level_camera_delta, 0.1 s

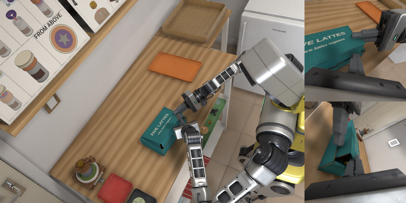R -60 1109 748, -85 24 -48, -35 -93 14, 4. L -34 1120 687, -20 64 74, 96 0 26, 0. Base. Camera 1203, -13 79 60, 99 16 0

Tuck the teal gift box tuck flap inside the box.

R502507499499500497496 L498500500500500500500
